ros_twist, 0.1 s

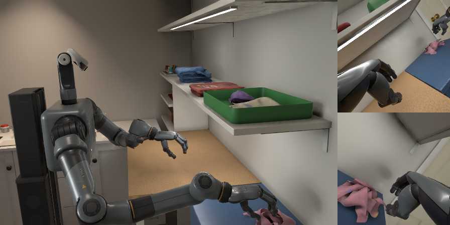R 700 -458 921, 56 -13 -82, 80 -20 57, 32, tips 17 21 123, 25 68 124, 6 71 124, -15 72 121. L 506 18 969, 48 -12 -87, -84 23 -49, 40, tips 17 -19 123, 26 -75 125, 6 -75 124, -15 -75 121. Base. Camera 289 -1305 1463, 13 97 -22, 99 -14 -4

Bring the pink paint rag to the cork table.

right_twist: {linear: {x: 0.010, y: -0.003, z: -0.028}, angular: {x: -0.05, y: -0.15, z: -0.16}}
right_gripper: {position: 0.029}
right_thumb: {thumb_x: 0.000, thumb_y: 0.000, thumb_z: 0.000}
right_index: {index_x: 0.000, index_y: 0.000, index_z: 0.000}
right_middle: {middle_x: 0.000, middle_y: 0.000, middle_z: 0.000}
right_ring: {ring_x: 0.000, ring_y: 0.000, ring_z: 0.000}
left_twist: {linear: {x: 0.000, y: 0.000, z: 0.000}, angular: {x: 0.00, y: 0.00, z: 0.00}}
left_gripper: {position: 0.040}
left_thumb: {thumb_x: 0.000, thumb_y: 0.000, thumb_z: 0.000}
left_index: {index_x: 0.000, index_y: 0.000, index_z: 0.000}
left_middle: {middle_x: 0.000, middle_y: 0.000, middle_z: 0.000}
left_ring: {ring_x: 0.000, ring_y: 0.000, ring_z: 0.000}
cmd_vel: {linear: {x: 0.000, y: 0.000}, angular: {z: 0.00}}
